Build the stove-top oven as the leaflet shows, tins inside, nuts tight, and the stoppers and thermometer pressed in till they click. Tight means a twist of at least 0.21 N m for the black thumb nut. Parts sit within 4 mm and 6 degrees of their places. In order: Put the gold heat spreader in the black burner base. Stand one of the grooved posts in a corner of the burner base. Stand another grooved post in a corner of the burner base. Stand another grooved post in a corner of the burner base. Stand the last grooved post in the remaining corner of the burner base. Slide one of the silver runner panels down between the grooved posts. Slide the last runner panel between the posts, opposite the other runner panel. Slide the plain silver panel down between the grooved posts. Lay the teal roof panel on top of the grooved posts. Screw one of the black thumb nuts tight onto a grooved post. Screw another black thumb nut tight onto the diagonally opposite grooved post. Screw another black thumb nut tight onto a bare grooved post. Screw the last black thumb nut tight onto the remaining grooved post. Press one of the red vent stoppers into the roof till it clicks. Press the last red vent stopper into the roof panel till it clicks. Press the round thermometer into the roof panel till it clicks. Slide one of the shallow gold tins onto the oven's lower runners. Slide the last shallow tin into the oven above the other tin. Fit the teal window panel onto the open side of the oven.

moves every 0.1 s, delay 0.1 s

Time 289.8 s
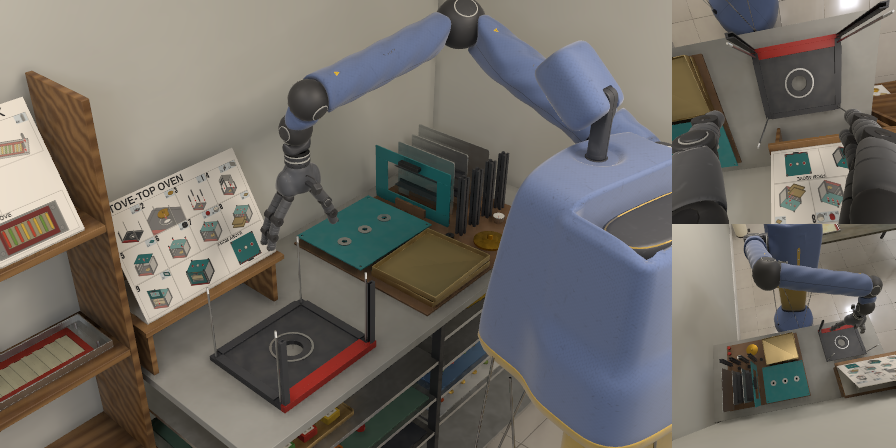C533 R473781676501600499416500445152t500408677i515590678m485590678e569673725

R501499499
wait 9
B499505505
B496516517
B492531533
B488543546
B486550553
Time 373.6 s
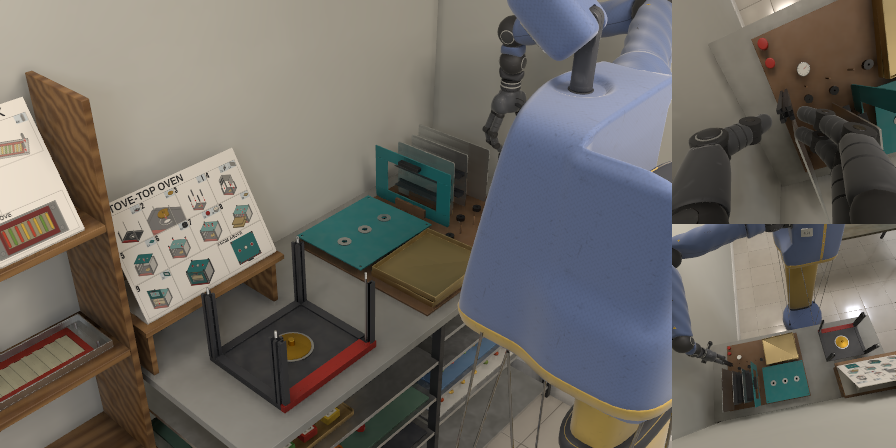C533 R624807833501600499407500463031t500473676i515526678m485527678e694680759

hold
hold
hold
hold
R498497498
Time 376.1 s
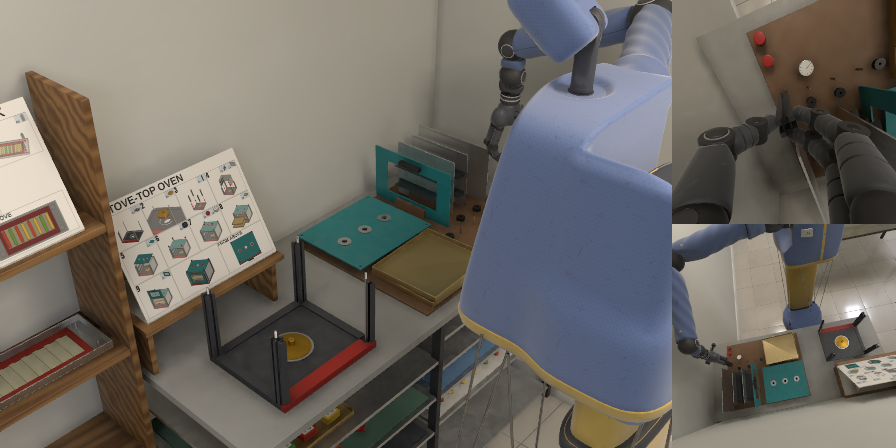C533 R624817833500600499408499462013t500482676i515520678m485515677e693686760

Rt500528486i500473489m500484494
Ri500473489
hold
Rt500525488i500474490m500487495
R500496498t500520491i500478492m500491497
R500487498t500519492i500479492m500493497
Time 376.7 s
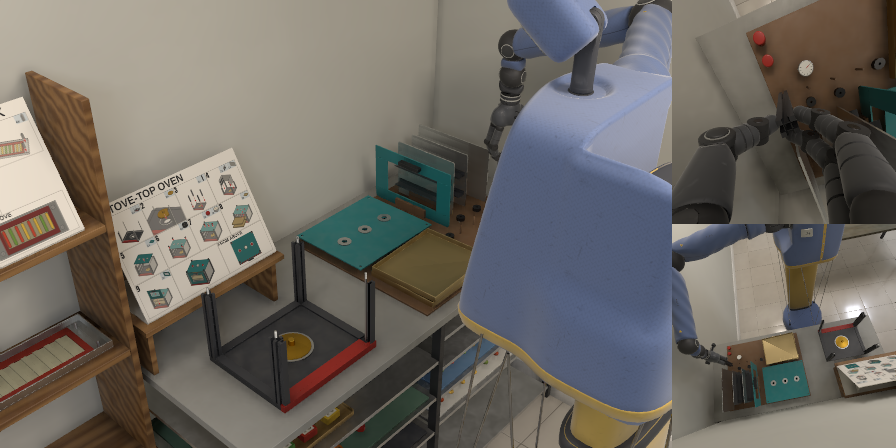C533 R624817833499600499408499462010t500483675i515520678m485512676e693686760

R500476499
R500465498
R500457497t500521490i500478491m500491496
R497447495t500523489i500475490m500489496e503487498
R493441490t500526486i500473488m500487494e502484498
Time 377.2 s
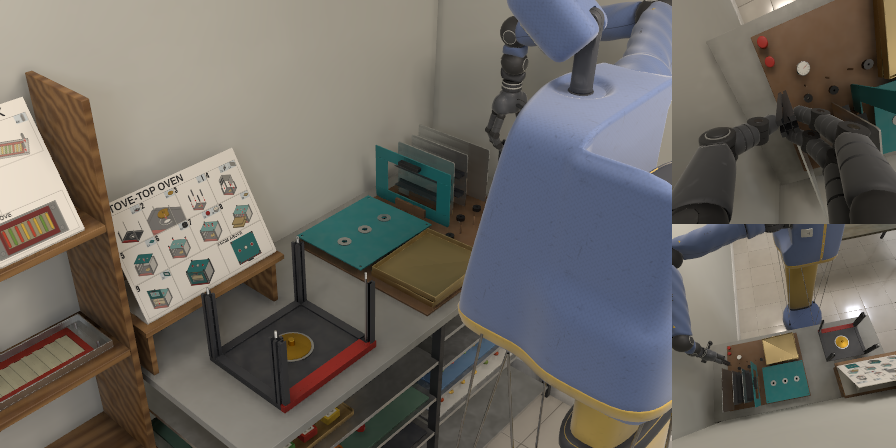C533 R624805833499600499408499462011t500483676i515520678m485513676e697683758

R481448473t500527486i500472488m500486494e502487498
R470461457e502491498
R463473446i500472487
R460480442499501500500
R459484441
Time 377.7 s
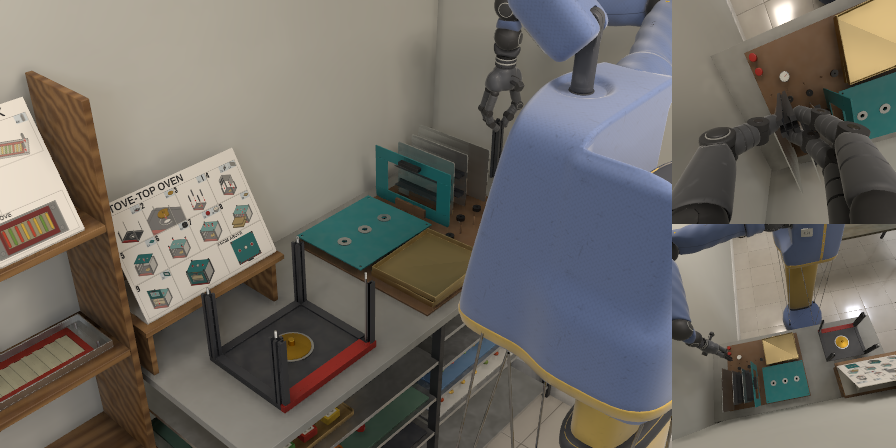C533 R614782817499600500407499462010t500484675i515520678m485512676e702677756

R459485441e489493505
R459485440498500501500e486492506
R459484440e483490507
R459484440e480489508
R458484440e475489510
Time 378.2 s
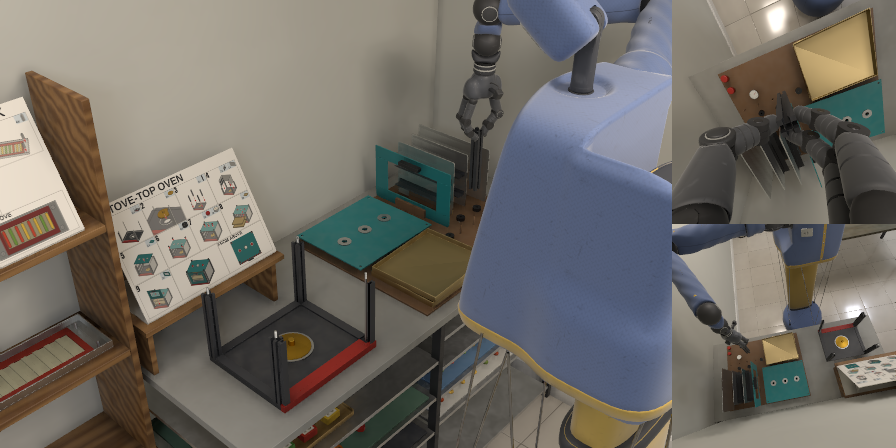C533 R593775788499600500407499463010t500484675i515520678m485512676e697674758

R459485440498500501500e472489510
R459485440e469486510
R459485440498500501500e465486510
R459485440e460484510
R459485439i500471487m500487495e457484510
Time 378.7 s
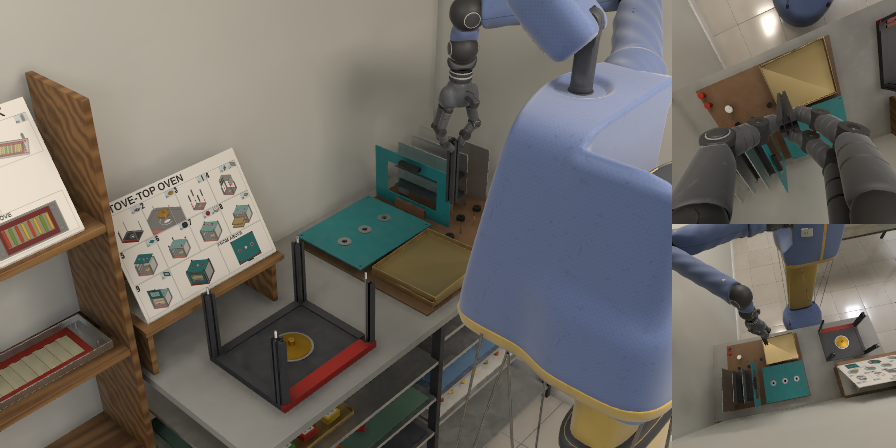C533 R573768758498600499407498463010t500484675i515520678m485512676e680666763

R459484440498500501500e454484508
R460485441e451474504
R461485442e448467500
R460485441e445471499
R460485440498500501500e443479497
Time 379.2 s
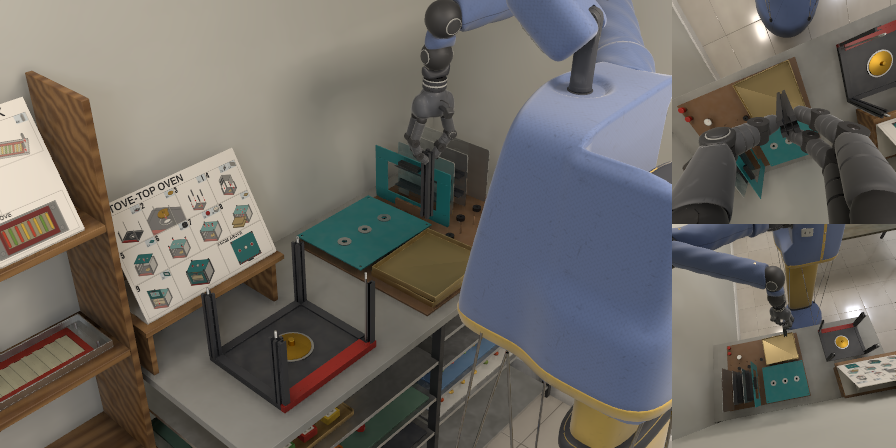C533 R552760728497600499407497464010t500484675i515520678m485512676e653652765

R459484440e442482496
R459485440e440483493
R460485440499501501500e438484489
R460485440i500470486m500488495e438485486
R459485440e438486483
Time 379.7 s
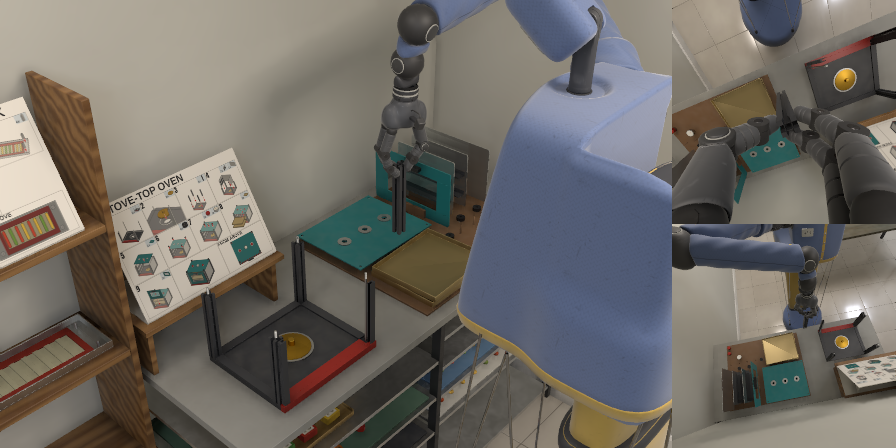C533 R532753699497600498407496464010t500484675i515520678m485512676e619640761

R460489441e438489480
R467503450499500501500e447500484
R476519462e458513491
R487526479e474520499
R495524492e488519504
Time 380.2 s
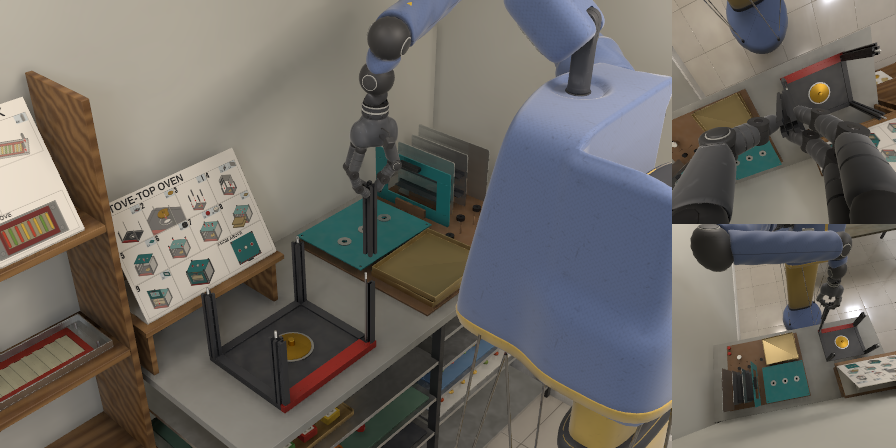C533 R514753672496600498406496465010t500484675i515520678m485512676e588636750

R500514498499500501500e498513505
R501505498
hold
hold
hold
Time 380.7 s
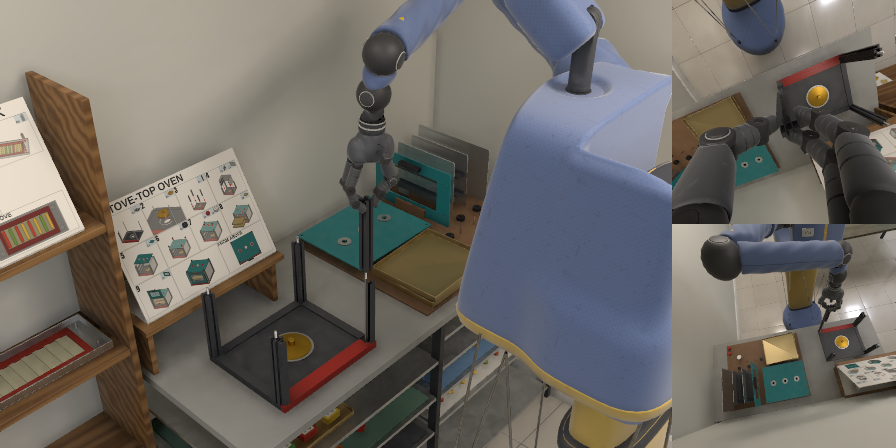C533 R513760671495600497406495465010t500484675i515520678m485512676e584640751

hold
hold
Ri500469485m500489496
hold
hold
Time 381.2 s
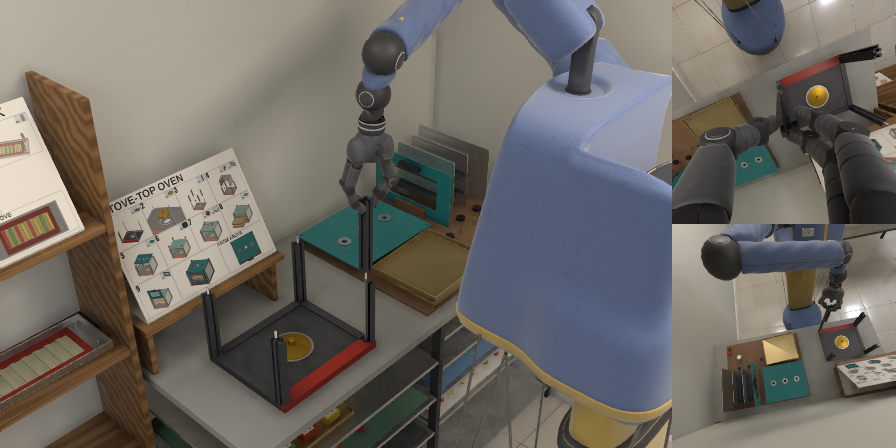C533 R513760670495600497407495465010t500484675i515520678m485512676e584641751

hold
hold
R500499498
R501500498
hold
hold
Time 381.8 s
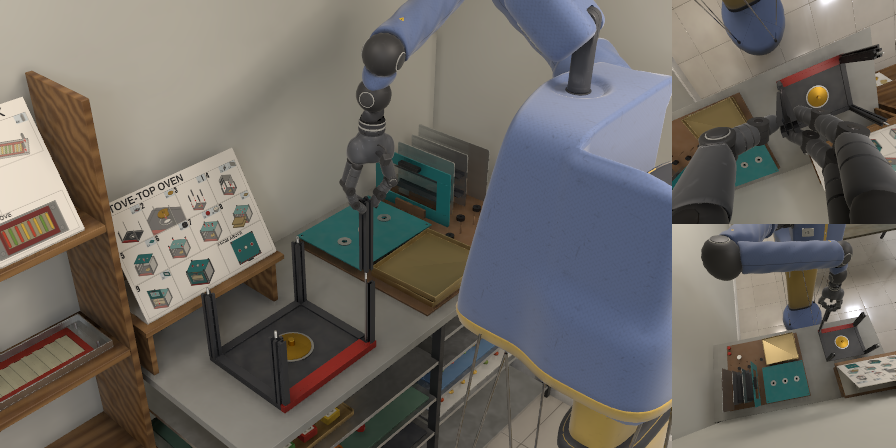C533 R513760670495600497407495465010t500484675i515520678m485513676e584641751

hold
R499500498500498500500
R498501498500497500500
R499503499
R500503499
R500505498
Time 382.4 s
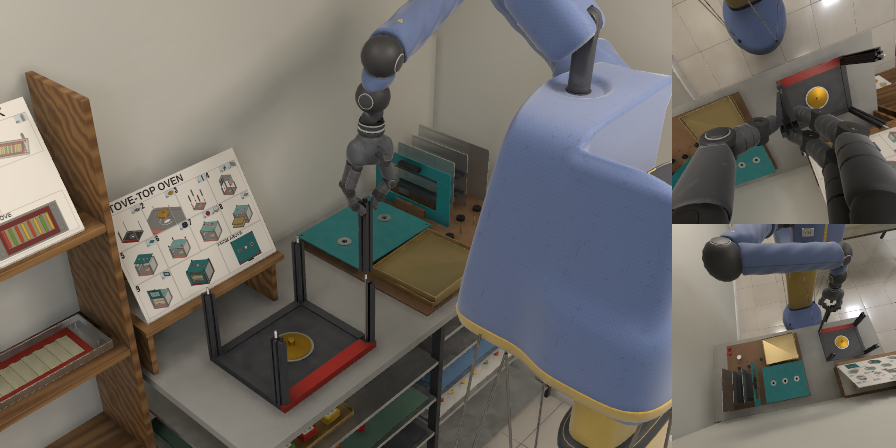C533 R512761670496600496407495463010t500484675i515520678m485513676e583642751

R500506498
R500507498
R500506498
hold
hold
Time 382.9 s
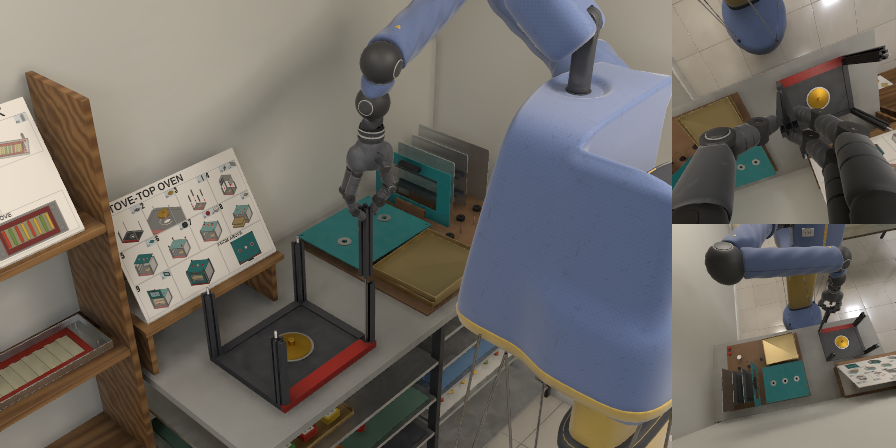C533 R512765670496600496407495463010t500484675i515520678m485513676e582644752

Ri500468484m500490497
hold
R500500498
R500509498
R500520498e496515503
R500530498e492520502
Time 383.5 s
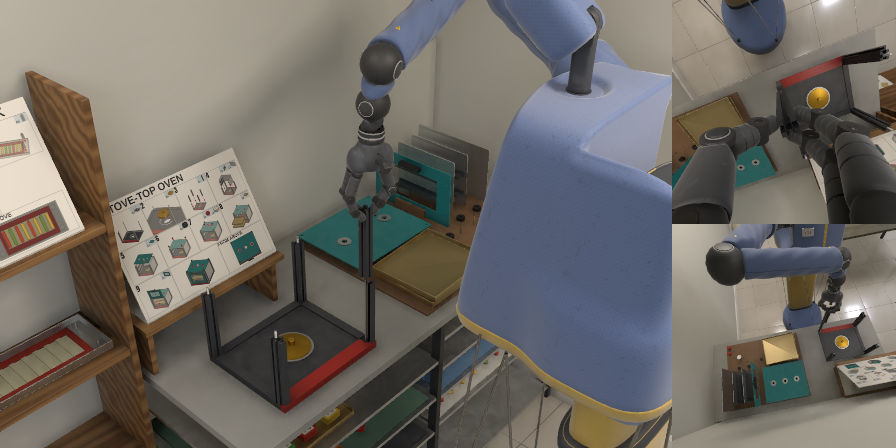C533 R512766670495600496407494463010t500484675i515520678m485513677e581646752

R501535498
R501540497501500501500
R501544498
R500545498e489534502
R500545498
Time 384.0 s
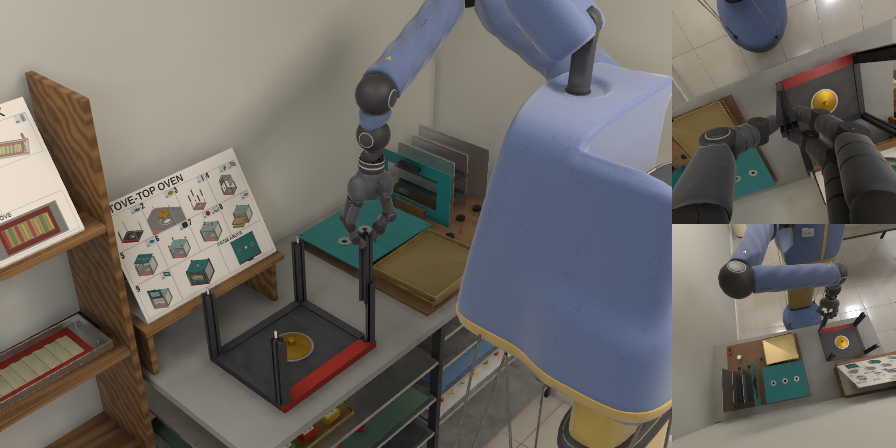C533 R513786670495600497407495462010t500484675i515520678m485513677e575659753

R501545498
R501544498501500501500
R501538498e493528500
R500529498e496522500
R500520498
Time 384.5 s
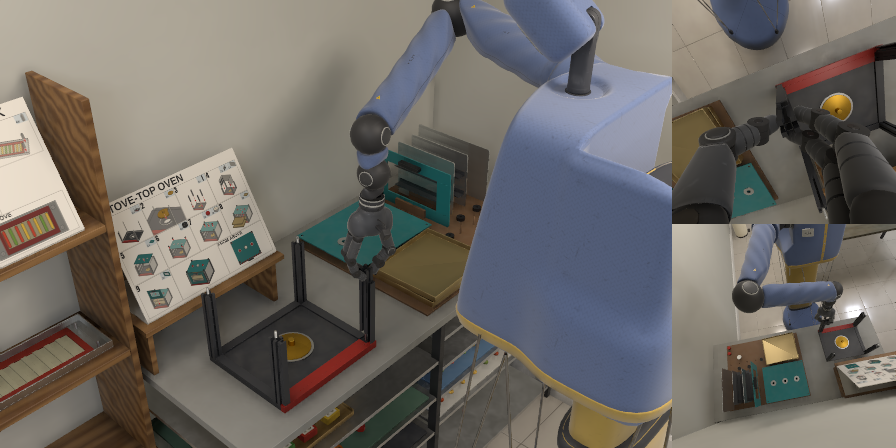C533 R513810670495600498408495462010t500484675i515520678m485513677e569676753

R501513498
R501505499
hold
hold
hold
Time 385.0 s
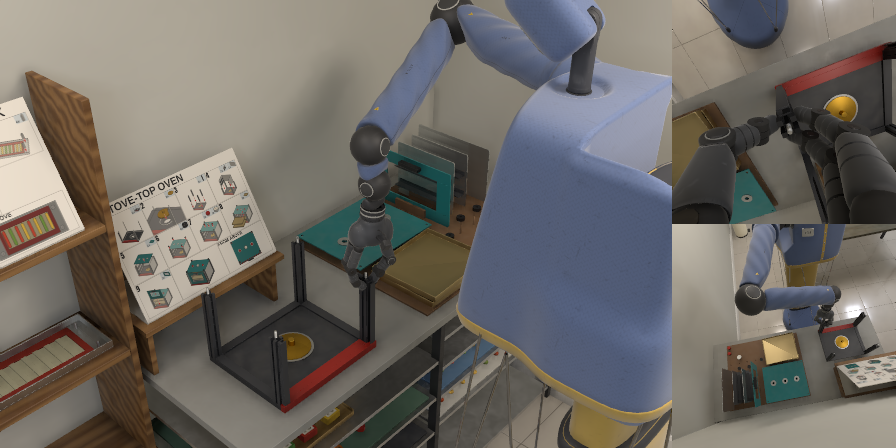C533 R513815670494600498408494462010t500484675i515520678m485512677e569681753

R500501498
R501498498
R501496498
R501493498t500526487i500467483
hold
R500496498
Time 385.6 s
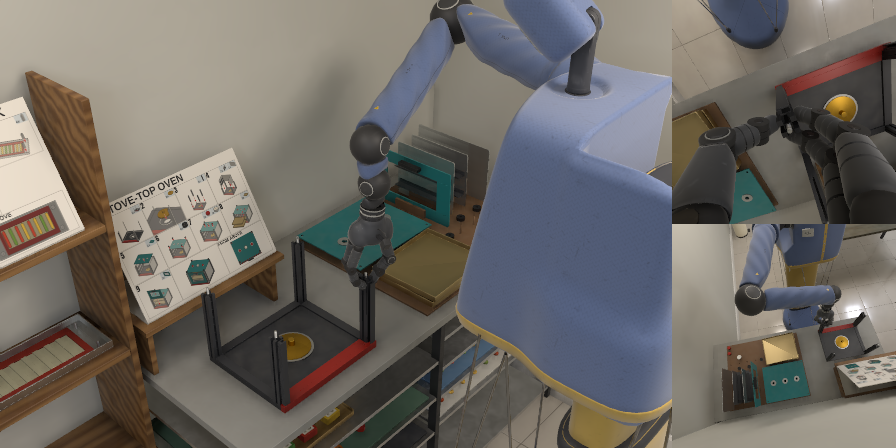C533 R513814670494600498407494462010t500484675i515520678m485513677e569680753

hold
hold
hold
R500500499501500500500
R500501499502500500500
hold
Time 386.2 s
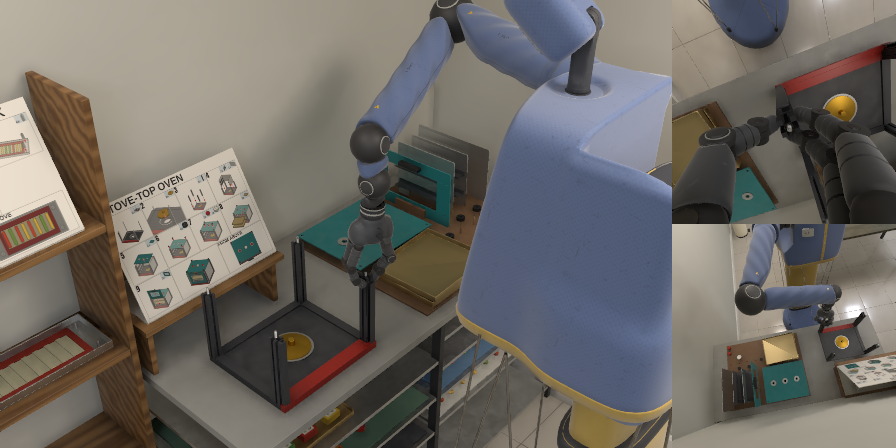C533 R513814670494600499408494462010t500484675i515520678m485512677e569680753

R499501498
R500502498
R500503498
R500504499
R500504499
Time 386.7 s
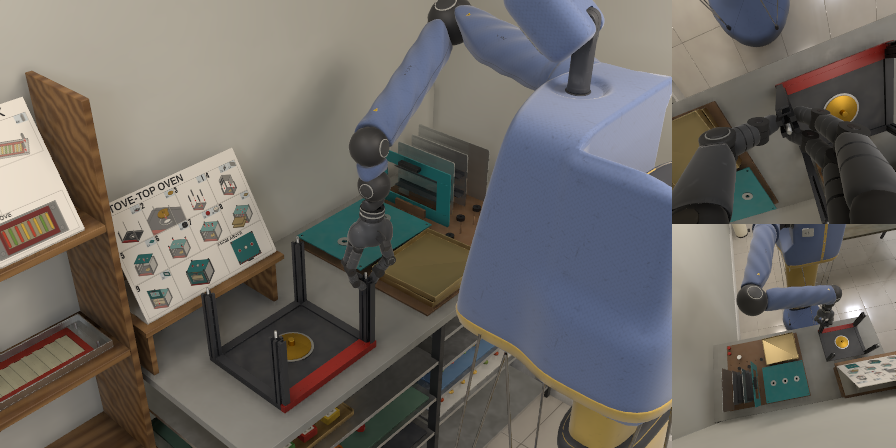C533 R512815670494600500407495462010t500484675i515520678m485512677e568681752

hold
R500500498
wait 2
Rt500520491i500474488m500493498
Rt500507497i500491497m500498499
Rt500499500i500501500m500501500
Rt500498500i500502500m500502500
Rt500498500i500502500m500503500
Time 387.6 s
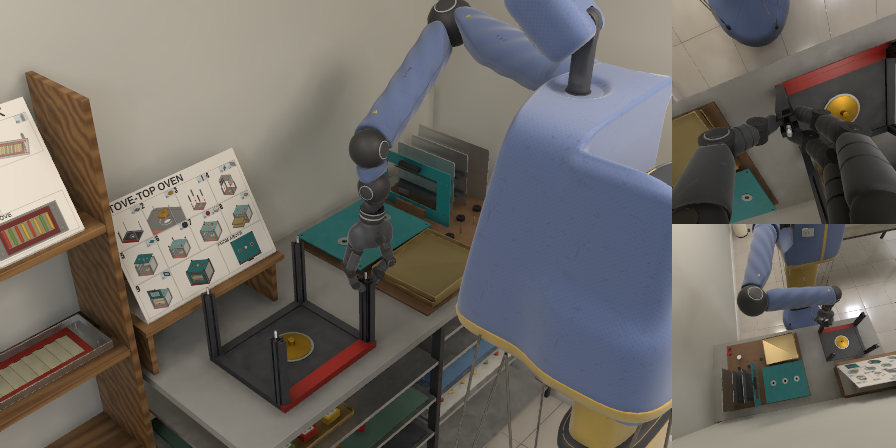C533 R512816670494600500407495462013t500482675i515522678m485513677e568682752

hold
hold
hold
R500497499
R500488499e503489501
R501475499
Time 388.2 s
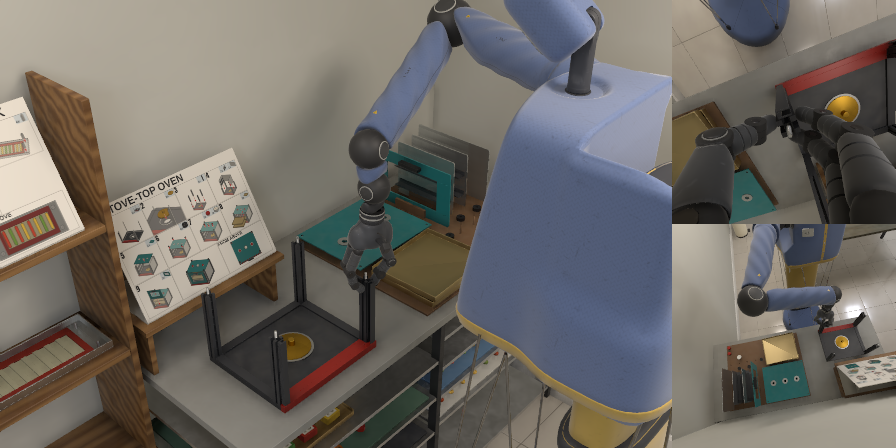C533 R512816670494600500407495462017t500480675i515524678m485516677e568682752

R502460502
R504452511500499500500i500499500m500501500
R509458530500497500500t500499501i500498500m500505501e543467516
R515473548500496500500t500498501e558477522
R519487560500496499500t500497501e566490525
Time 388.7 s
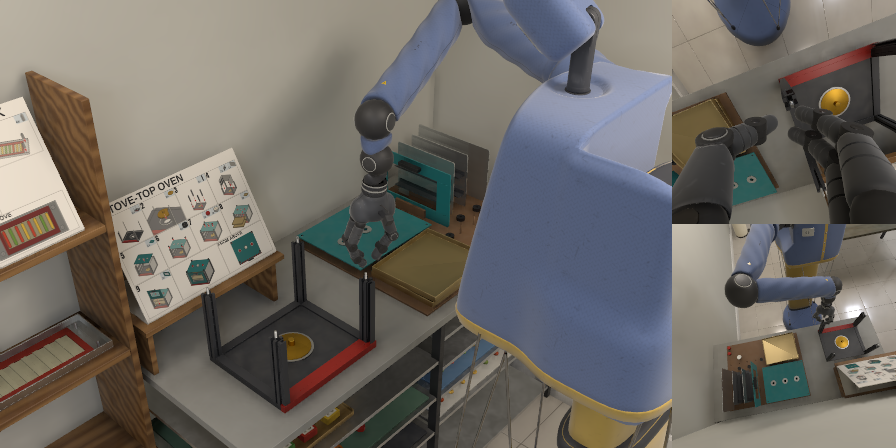C533 R514798676494600500408494461017t500480675i515523678m485517677e577667756

R520495564500496499500m500502500e565498522
R520499564500496499500e563500518
R519498562500495499500e561501515
R520497561500495499500e557502511
R520497562501496500500e554502508
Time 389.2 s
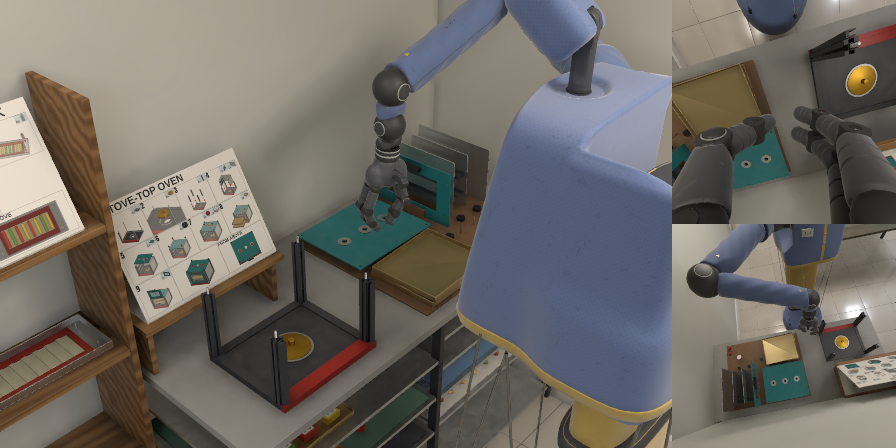C533 R524795709495600498412494453021t500478676i515522678m485521678e610664766

R520498563501496500500e551502506
R520498564501496500500e544502503
R519498563500495499500e539502502
R519498563501495499500e535503501
R519498563501496500500e531503500
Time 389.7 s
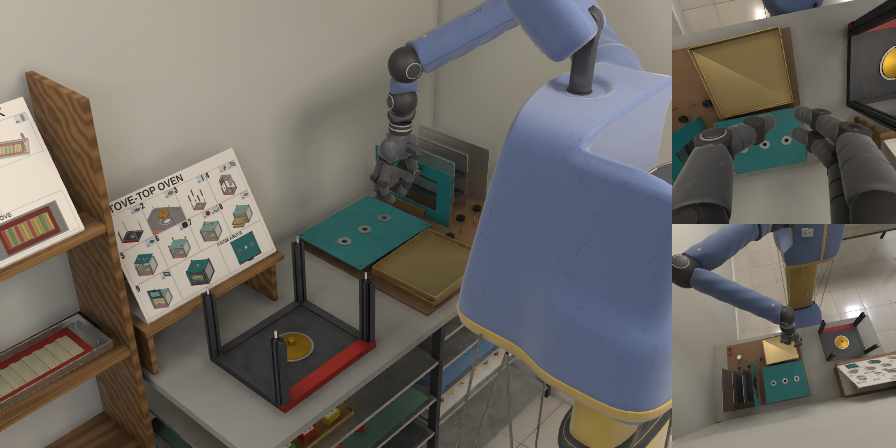C533 R534795743495600497416494446021t500478676i515522678m485521678e635665769

R520498563501496500500e525501499
R521498563501496500500
R520498562501495499500
R520498562501495499500e510503500
R519497563501496499500
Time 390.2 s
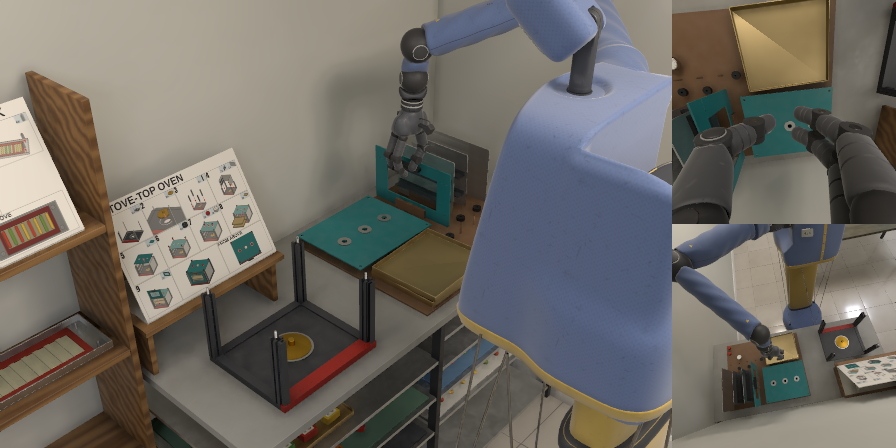C533 R545795777495600496421494439021t500477676i515522678m485521678e648666769

R519497564501496500500e504514502
R520498563501496500500
R521498563501495500500
R520497562501495499500
R519500562501496499500e477503502
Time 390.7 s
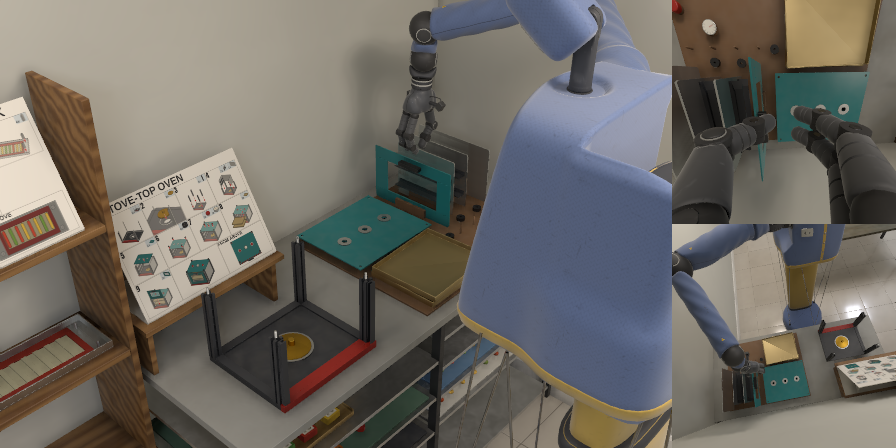C533 R555794811496600495426493433021t500477676i515522678m485521678e651669769

R518504560502496499500e472508503
R514517548502497499500e475523504
R510531531502498499500e477531504
R506534515e482528503
R501525504501499500500
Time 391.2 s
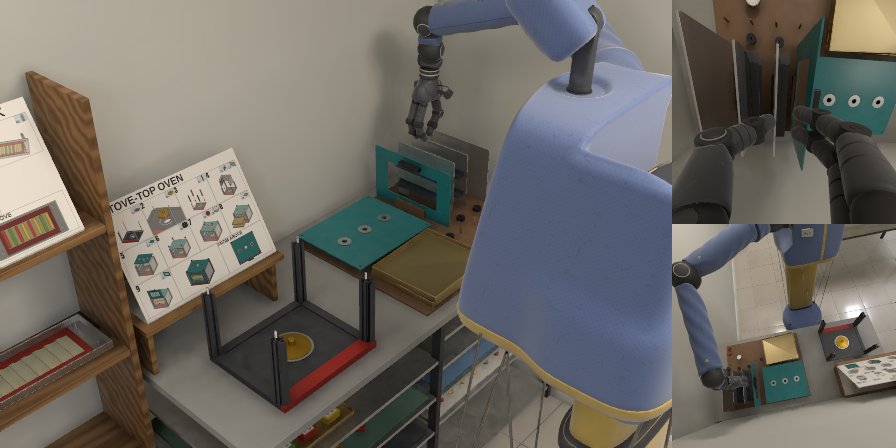C533 R563802839497600494431494428021t500477676i515522678m485521678e640676771

R499512497
hold
R500498497
hold
hold
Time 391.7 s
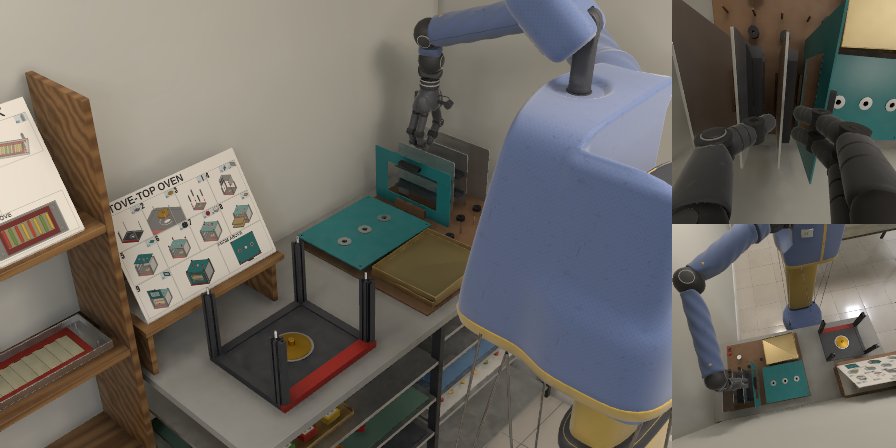C533 R563809840497600495431494428021t500477676i515522678m485521678e639680771

hold
hold
R500505498
R500511498501501500500
R501516498
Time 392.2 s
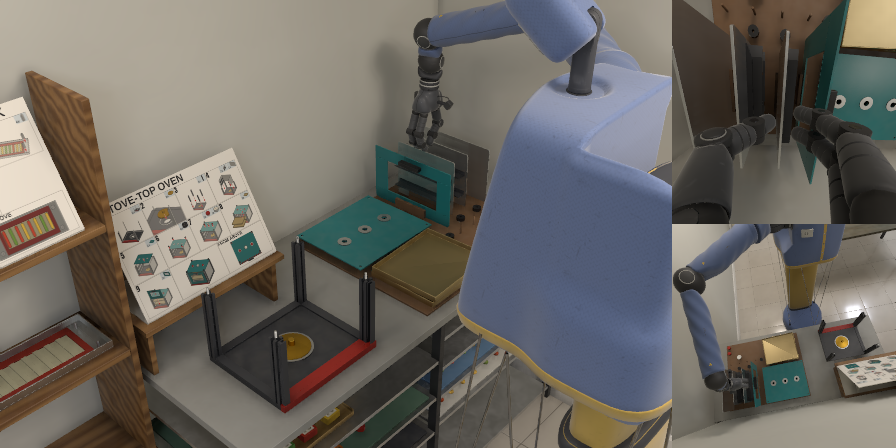C533 R563810840497600495431494428021t500477676i515522678m485521678e638681771

R500515498
R500514498500500501500
R500512497
R501506498
hold
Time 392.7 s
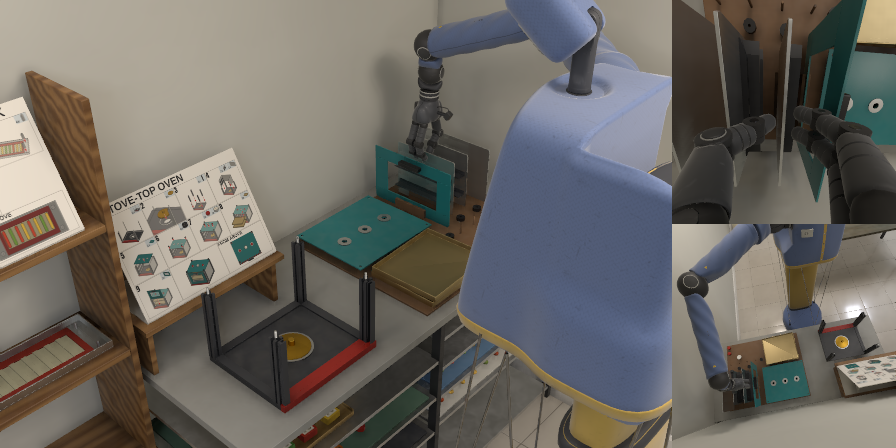C533 R563818840497600495431494428021t500477676i515522678m485521678e638686771

R500498498
hold
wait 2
Rt500504500i500495500m500496500
hold
Rt500505500i500495500m500496500
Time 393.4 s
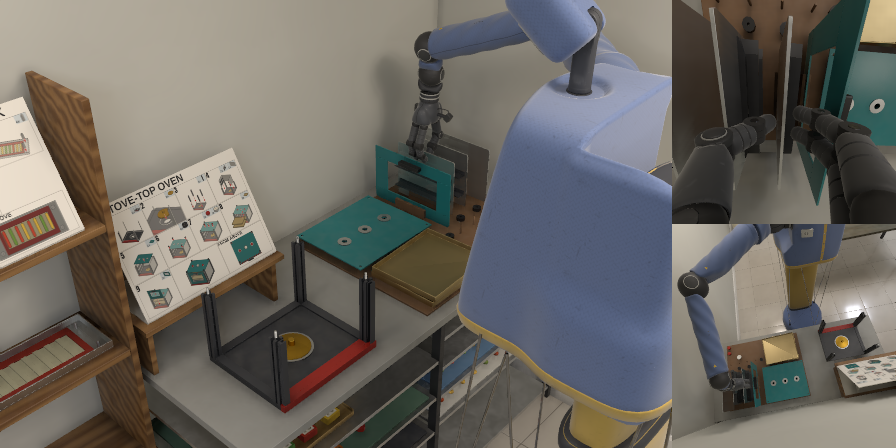C533 R563819840496600495431494428018t500479676i515520678m485520678e638686771

Rt500505500i500495500m500495500
Rt500504500i500495500
Rt500504500i500495500m500495500
Rt500505500i500495500m500495500
Rt500502500i500495500m500495500
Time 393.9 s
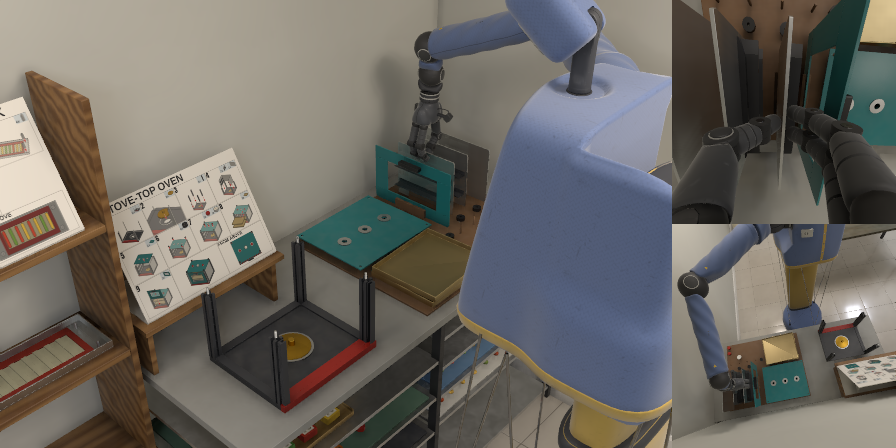C533 R563819840496600495431494428005t500485677i515512678m485513678e638686771

Rt500499500i500495500m500495500
Rt500505498i500496499m500497499
Rt500518492i500489495m500489495
Rt500529485i500481490m500482490
Rt500531483i500478488m500479489
Rt500530483i500477488m500478489
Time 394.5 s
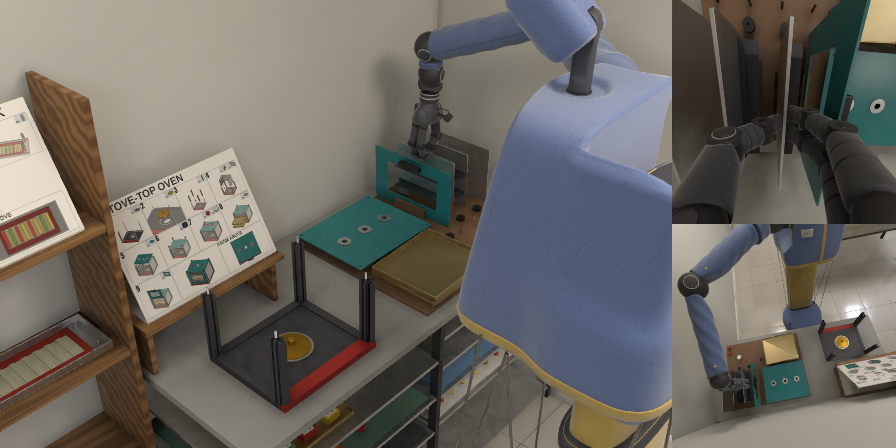C533 R564819840496600495431494428000t500489676i515509678m485509677e638686771

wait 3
R500497498
R500496498
hold
hold
R500486498
R500476498
R499468498
R500465498
